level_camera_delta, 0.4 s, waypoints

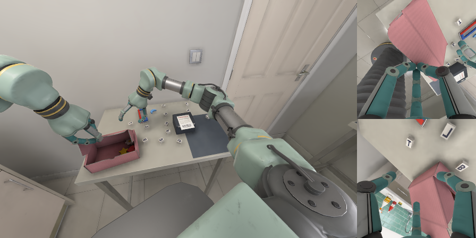R -254 405 479, -57 82 -10, 43 19 -88, 96, tips 0 -56 147, 48 28 147, -48 28 147. L -295 333 271, 9 98 20, -21 -18 96, 3, tips 0 10 146, 8 -5 147, -9 -5 147. Base. Camera 1411, 0 67 75, 100 0 0

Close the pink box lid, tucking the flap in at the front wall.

R413528475499481513501t500500500i500500500m500500500 L500501501500500500501t500499500i502503500m500500500 B500500500
